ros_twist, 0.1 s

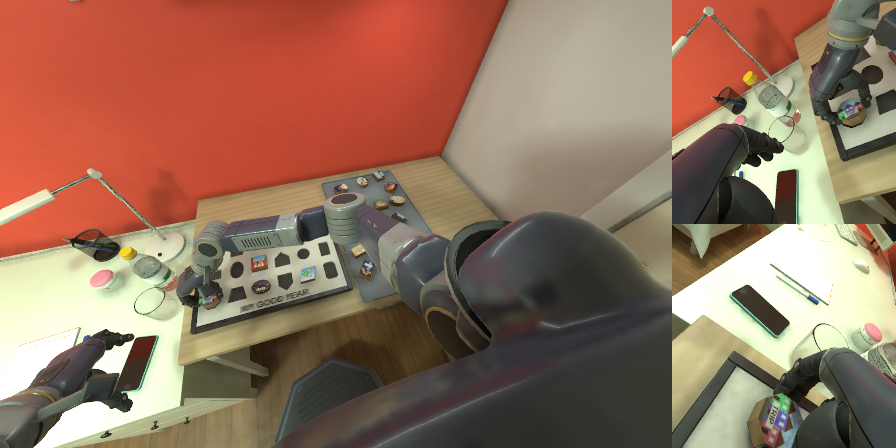R 475 160 44, -8 -3 -100, 24 97 -5, 44, tips 15 16 124, 24 74 125, 6 75 125, -10 43 56, -22 41 51. L 330 273 186, 0 -1 -100, -100 0 0, 96, tips 15 12 123, 21 -106 124, 4 -106 125, -13 -107 122, -28 -104 102. Base. Head -31 52. Camera 98 -37 672, 53 -31 -79, -51 -86 0

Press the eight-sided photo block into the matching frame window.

right_twist: {linear: {x: 0.006, y: 0.000, z: -0.029}, angular: {x: 0.00, y: 0.00, z: 0.00}}
right_gripper: {position: 0.029}
right_thumb: {thumb_x: -0.001, thumb_y: -0.032, thumb_z: 0.010}
right_index: {index_x: 0.001, index_y: 0.020, index_z: 0.010}
right_middle: {middle_x: 0.003, middle_y: 0.011, middle_z: 0.011}
right_ring: {ring_x: 0.000, ring_y: 0.000, ring_z: 0.000}
right_little: {little_x: 0.000, little_y: 0.000, little_z: 0.000}
left_twist: {linear: {x: 0.000, y: 0.000, z: 0.000}, angular: {x: 0.00, y: 0.00, z: 0.00}}
left_gripper: {position: 0.096}
left_thumb: {thumb_x: 0.000, thumb_y: 0.000, thumb_z: 0.000}
left_index: {index_x: 0.000, index_y: 0.000, index_z: 0.000}
left_middle: {middle_x: 0.000, middle_y: 0.000, middle_z: 0.000}
left_ring: {ring_x: 0.000, ring_y: 0.000, ring_z: 0.000}
left_little: {little_x: 0.000, little_y: 0.000, little_z: 0.000}
cmd_vel: {linear: {x: 0.000, y: 0.000}, angular: {z: 0.00}}
head: {pan: 0.00, tilt: 0.00}
